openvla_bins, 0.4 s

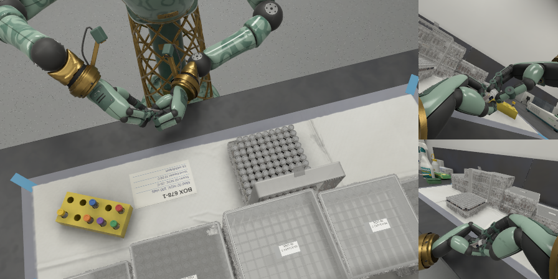R -130 -57 726, 52 12 84, 47 79 -40, 0, tips 11 31 104, 20 48 106, 5 38 102. L -133 -29 742, -85 51 -10, -45 -62 65, 0, tips 15 -38 101, 15 -35 55, 5 -34 52. Camera 705, -2 -44 -90

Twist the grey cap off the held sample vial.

129 127 127 122 120 132 0 128 129 127 128 125 127 129 131 130 128 128 128 128 128 128 0 128 128 128 128 128 128 128 128 128
